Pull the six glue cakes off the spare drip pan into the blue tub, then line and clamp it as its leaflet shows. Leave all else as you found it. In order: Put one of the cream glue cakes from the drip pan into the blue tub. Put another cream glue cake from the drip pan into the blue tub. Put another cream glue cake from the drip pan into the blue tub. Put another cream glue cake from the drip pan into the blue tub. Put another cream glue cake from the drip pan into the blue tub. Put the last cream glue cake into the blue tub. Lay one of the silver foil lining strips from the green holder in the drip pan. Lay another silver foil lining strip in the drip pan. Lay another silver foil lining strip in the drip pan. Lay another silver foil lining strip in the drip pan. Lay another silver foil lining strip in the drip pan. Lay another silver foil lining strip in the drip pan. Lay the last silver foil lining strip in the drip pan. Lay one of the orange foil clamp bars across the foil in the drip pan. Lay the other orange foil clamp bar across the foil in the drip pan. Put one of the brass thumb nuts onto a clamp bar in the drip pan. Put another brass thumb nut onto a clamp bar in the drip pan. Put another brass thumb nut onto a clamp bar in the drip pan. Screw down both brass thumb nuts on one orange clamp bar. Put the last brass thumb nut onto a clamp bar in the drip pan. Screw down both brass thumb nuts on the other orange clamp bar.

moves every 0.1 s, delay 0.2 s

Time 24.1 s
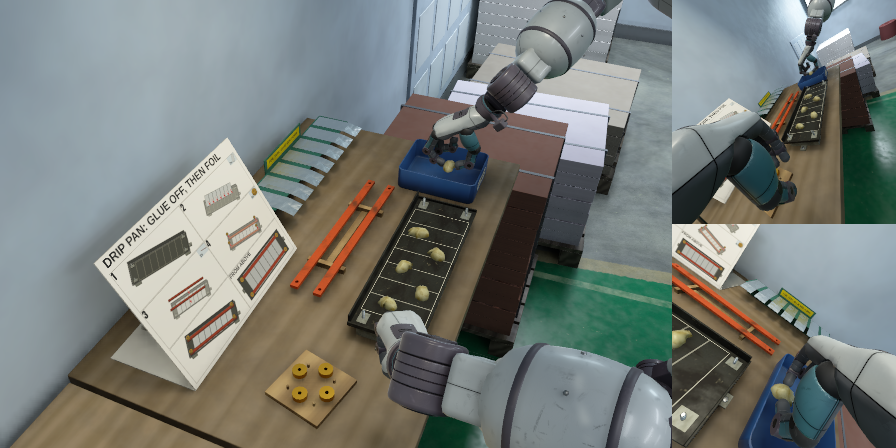C539 R570716576503600501406502535012t525534635i527576636m508556579e677614631 L524698405497598517520517404034t521469653i530415655m506415654e622624316

R500540502
R500539500
R500530500
R500517500
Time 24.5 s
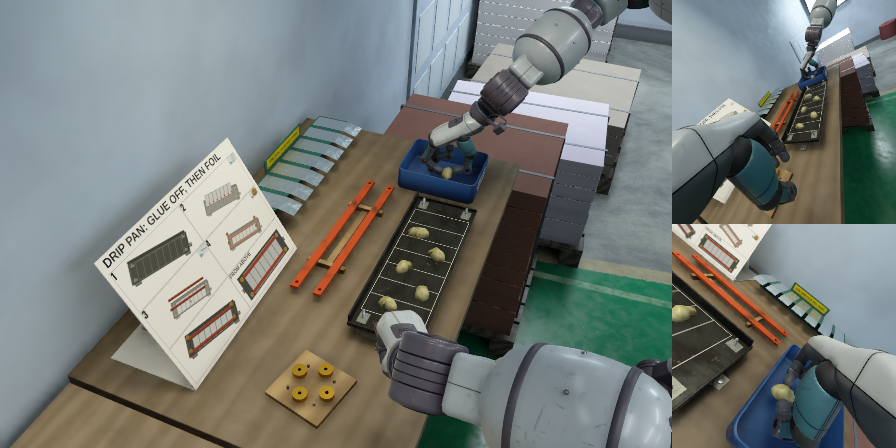C539 R570727580504600499403504524012t524534635i527577636m508556579e681623633 L524698405497598517520517403034t521469653i530415655m506415654e622624316

hold
hold
hold
Rt499504498i501493496
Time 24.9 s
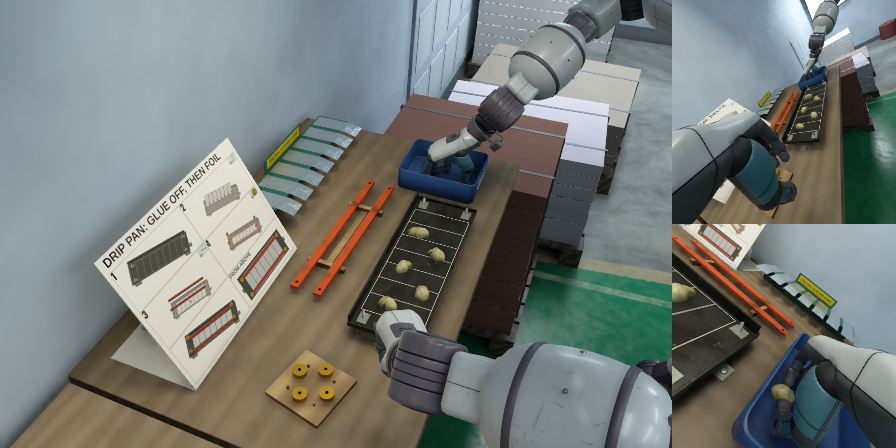C539 R570736581504600499403504525012t524534635i527577636m508556579e679629633 L524698405497598517520517403034t521469653i530415655m506415654e622623316

Rt500501499i501497499
Rt500499500i500501500
hold
Rt500499500i499502500
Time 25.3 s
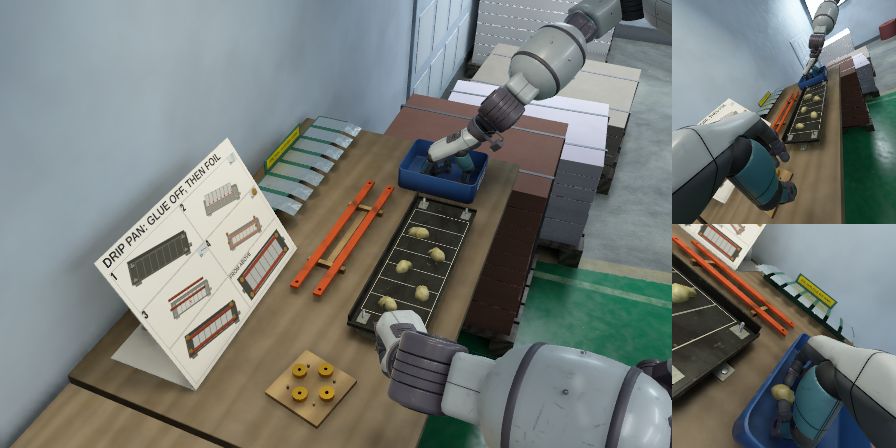C539 R570736580504600499403504525012t524533635i526576636m508556579e679629633 L524698405497598517520517403034t521469653i530415655m506415654e622623316

Rt500498500i499504500m500499503
Rt500497499i499506500m500499507
Rt500499499m500500507
Rt500501499m500500508
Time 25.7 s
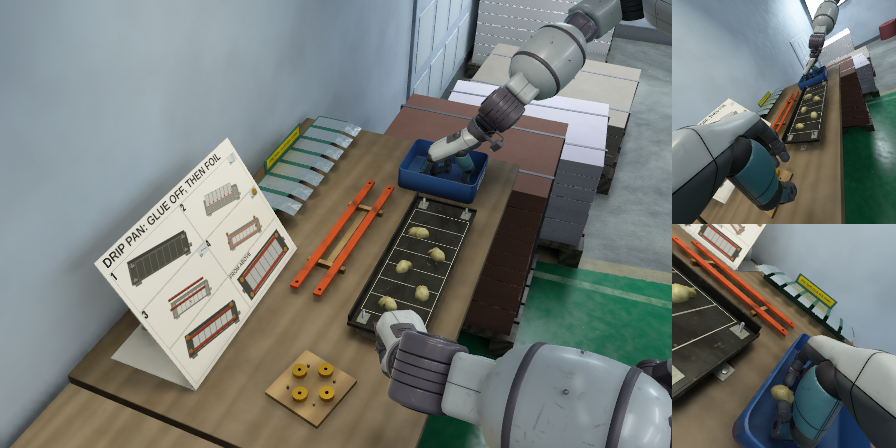C539 R570736580504600499403504525015t524532635i526579636m508556579e679629633 L524698405497598517520517403034t521469653i530415655m506415654e622624316

Rt500502499m500500507
hold
Rt500501500m500500503
Ri500500499
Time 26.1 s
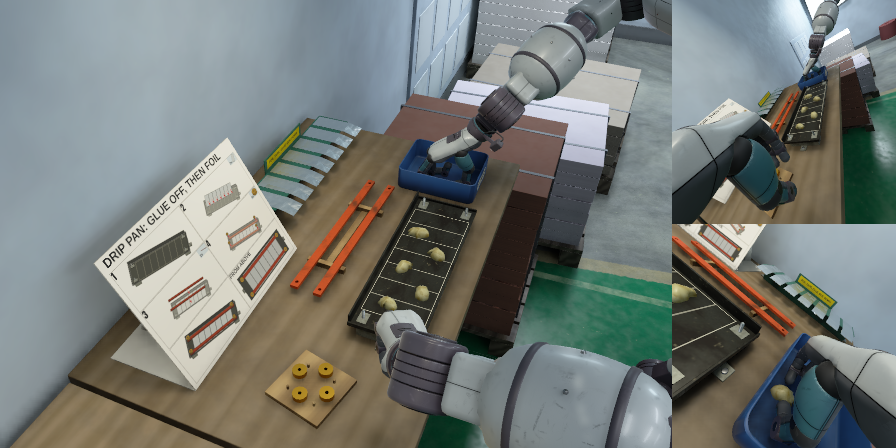C539 R570736580504600499403504525017t524532633i525583636m508555590e679629633 L524698405497598517520517403034t521469653i530415655m506415654e622624316

hold
hold
R500478500t500498500i500503500e504485501
R500455500e510475502
R499447499500499500500e510471501
